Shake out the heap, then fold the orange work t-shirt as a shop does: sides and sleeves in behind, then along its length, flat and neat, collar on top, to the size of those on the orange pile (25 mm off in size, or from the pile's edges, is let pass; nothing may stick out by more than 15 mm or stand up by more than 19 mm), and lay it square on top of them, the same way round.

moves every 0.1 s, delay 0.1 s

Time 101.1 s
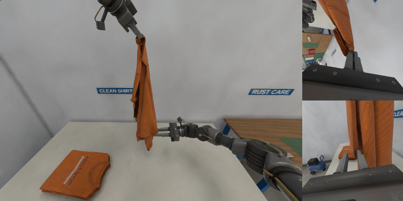C530 R509628371401510503503496600027e605594310 L489497388546562564462449577003e427485295 E502530

hold
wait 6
R500500499500499500491
R498500501
R495500503500500500482
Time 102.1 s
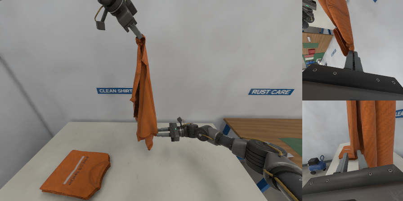C530 R509628371401510502502496600027e604594310 L489497388546562564462449577003e426485295 E502530

R494500504
R496500504500500500488
R498499503
R500499502
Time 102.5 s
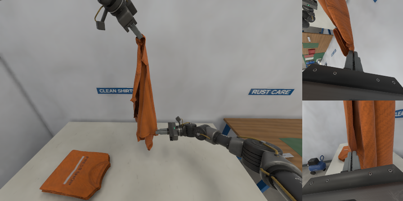C530 R507628373401510502502496600002e602594311 L489497388546562564462449577003e427485295 E502530

R500500501
hold
hold
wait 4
R505497500500502499500 L500499500
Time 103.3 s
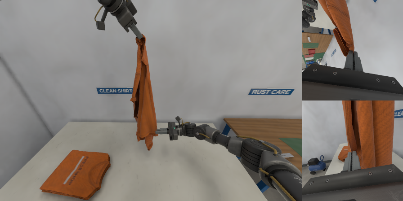C530 R507628373401510502502496600002e602594312 L489497388546562564462449577003e427485295 E502530

R510495501501504498500 L500499501501500500500
R517492501503506497500 L501499501
R522490501504508497500 L501499502502500501500
R528487502504510496500 L501499503503501502500
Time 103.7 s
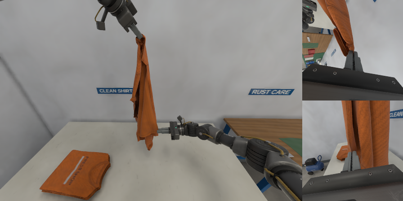C530 R512626374401513509508493599002e610592308 L489497388546561564462449577003e427485295 E502530

R531485502504512495500 L502500503503501502500
R532483502504512495500 L502500504503501502500
R532483502505512495500 L501500504503500502500
R532482502505512495500 L500499504
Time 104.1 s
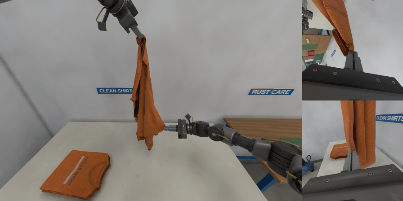C530 R524620375405519526523487596002e624587301 L489497390545560566465444575003e428485296 E502530

R532481502505512495500 L500499504502500501500
R532480502505512495500 L501499505503501502500
R532480502504511495500 L501499505503501502500
R532480502504510493500 L501499504503500502500
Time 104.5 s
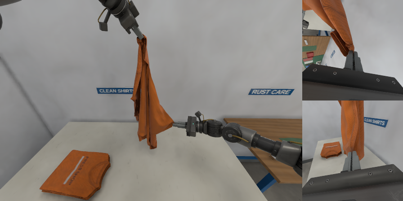C530 R538612376413523543538478590002e635581292 L490497392544559568466441573003e429486297 E502530

R533479503504509491500 L501499504503500502500
R533479504504508489500 L502499505504500503500
R533478505504508489500 L502498506504500503500
R533477505504508489500 L502499506503500502500
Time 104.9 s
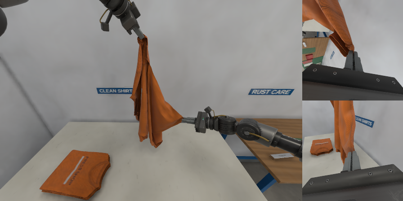C530 R551603377422531555545467583002e642573286 L491497394542558570469437571003e431486297 E502530

R533476506504508489500 L502499505503500502500
R533475507504508488500 L502498505504501502500
R533474507503507488500 L502498505504501503500
R532474507503507489500 L501498505503500502500
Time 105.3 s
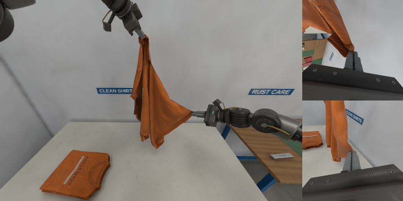C530 R565594380435539565548455575002e646564282 L491497397541556572471433568003e433486297 E502530

R532473509504508489500 L501499505503500502500
R531473509504508489500 L502499505504500503500
R530472509503508489500 L502499505504500503500
R529472509503507489500e501478497 L501498505503500502500
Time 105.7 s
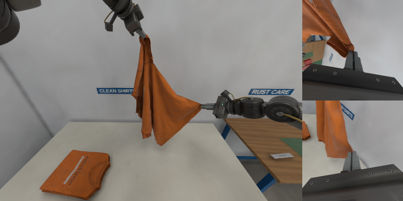C530 R578583383448545573548444568002e647556280 L492497399539554575474429565003e435487298 E502530

R528471508503506489500 L501498505503500502500
R526471508503505490500 L501499504503500502500
R524470509502504491500 L501499504503500503500
R524470510501503492500 L501499504503500503500
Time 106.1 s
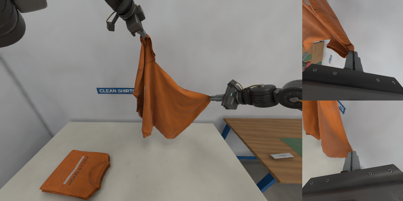C530 R590571387461548579544435562002e647548279 L493496401537552577476426562003e437487298 E502530

R524469511501503492500 L501499504503500502500
R523469512501503491500 L500500503503500502500
R522468512501503491500 L500499503503500502500
R521467512501503491500 L500499503503500503500
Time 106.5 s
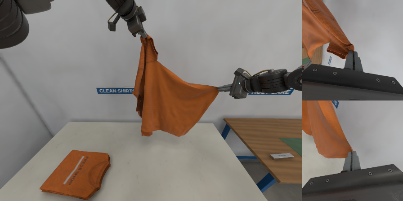C530 R599558391470551580538429559002e643540282 L493496403535551579479422559003e438487299 E502530

R522467513502503492500 L500499503503500503500
R522466514502503492500 L501499503503500502500
R521467514502504491500 L501499503503500502500
R518469513501503492500 L501499503503500502500
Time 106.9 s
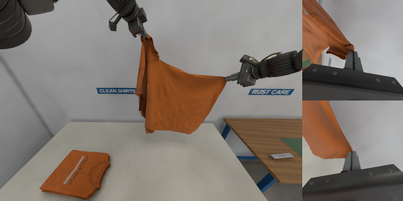C530 R609545397479553582532424557002e638531286 L494496404534549581481419556003e439487299 E502530

R514472512501503493500 L500499502503500502500
R510478509501502495500 L499499502e501497498
R507484506501502496500 L499499501501500501500
R504491503
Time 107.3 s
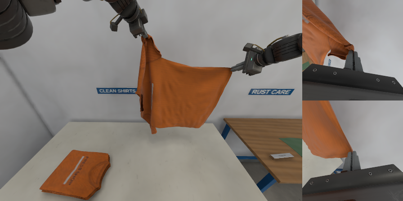C530 R614535401486553583527421555002e632524289 L494496405533547582483417554003e440487298 E502530

hold
hold
hold
hold
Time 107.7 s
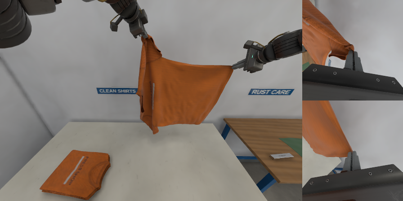C530 R615534402488553584527421554002e631524290 L494496405532547582484417554003e439487298 E502530

hold
hold
hold
hold
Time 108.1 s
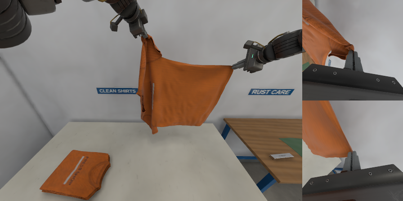C530 R615534402488553584527421554002e632524290 L494496405532547582484417554003e440487298 E502530

hold
hold
hold
hold
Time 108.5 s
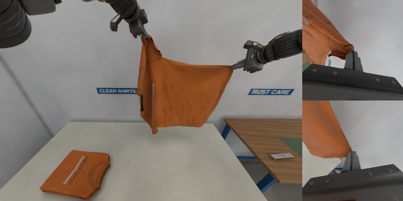C530 R615534402487553584527421555002e632524290 L494496405532547582484417554003e439487298 E502530

hold
hold
hold
hold
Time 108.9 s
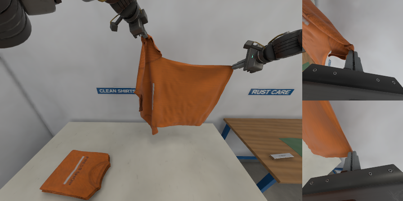C530 R615534402488553584527421554002e632524290 L494496405532547582484417554003e440487298 E502530

hold
hold
hold
hold
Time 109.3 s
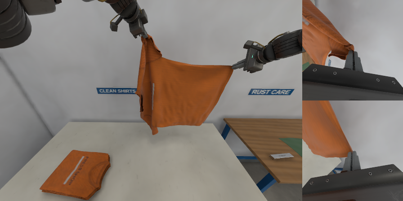C530 R615534402487553584527421554002e632524290 L494496405532547582484417554003e440487298 E502530

hold
hold
hold
hold
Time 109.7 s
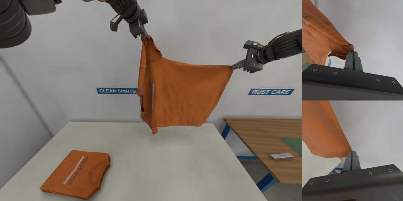C530 R615534402488553584527421554002e632524290 L494496405532547582484417554003e440487298 E502530

hold
hold
hold
hold
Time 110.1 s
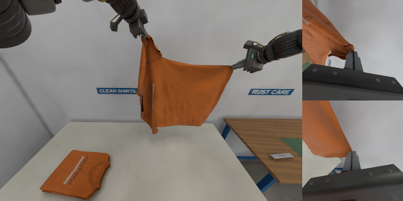C530 R615534402488553584527421554002e632524290 L494496405532547582484417554003e440487298 E502530

hold
hold
hold
hold
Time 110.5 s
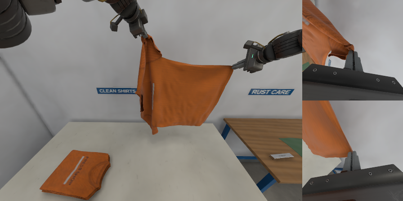C530 R615534402488553584527421554002e632524290 L494496405532547582484417554003e440487298 E502530

hold
hold
hold
hold
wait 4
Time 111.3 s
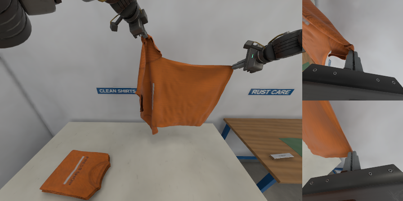C530 R615534402488553584527421554002e632524290 L494496405532547582484417554003e440487298 E502530

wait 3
B501500500
B510500500
B524500500
R500502503500500499500 B539500500
B547500500
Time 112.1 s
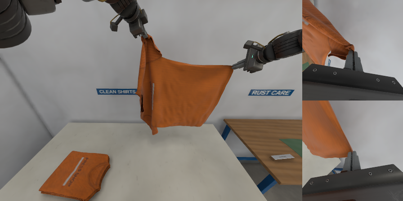C529 R615532402488552584527420554002e632524295 L494495405532546583484417553003e440487304 E502530

B549500500
B544500500
B533500500
B516500500
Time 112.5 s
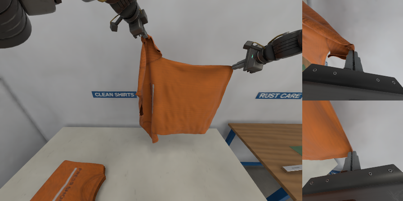C530 R615535402488554583527421555002e632524288 L494498406532548582484418555003e439487296 E502530

R499491484
hold
hold
hold
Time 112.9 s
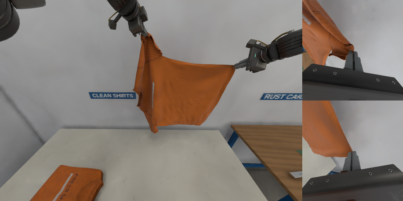C531 R615534398488554584527421555002e634524281 L494496402532547582484417554003e437485290 E502530

hold
hold
hold
hold
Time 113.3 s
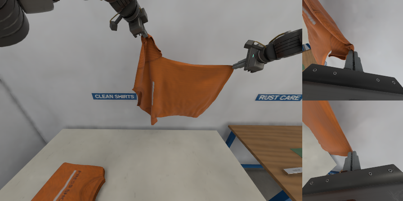C530 R615533402488553584527420554002e632524292 L494495405532547582484417553003e440487301 E502530

hold
hold
R499493487 L499493486
E499503
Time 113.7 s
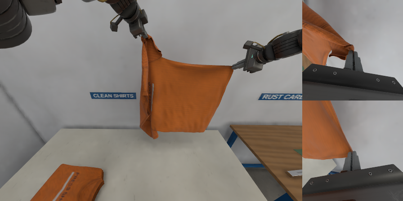C530 R615534402488553584527421555002e631524289 L494496405532547582484417554003e439487297 E502530

L499502501 E491520
E480545
E470567
E469569
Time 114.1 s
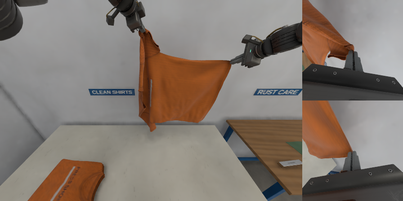C536 R607532408484553583524420556002e629522296 L486495406529547583481417553003e436485296 E499536

E478550
hold
hold
hold
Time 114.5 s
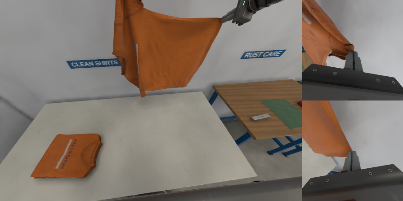C547 R590528419477553581519420557002e622518311 L470490406521547586477417551003e430481293 E494548

hold
hold
hold
hold
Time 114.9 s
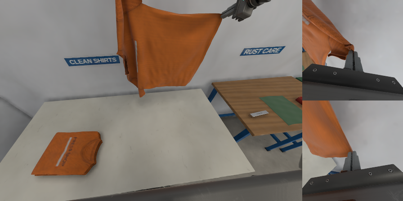C548 R590528419477553581519421558002e622518310 L470491406521547586477417551003e430481292 E494548

hold
hold
hold
hold
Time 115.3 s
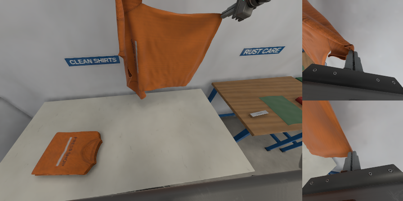C548 R590528419477553581519420557002e622518311 L470490406521547586477417551003e430481293 E494548

hold
hold
hold
hold
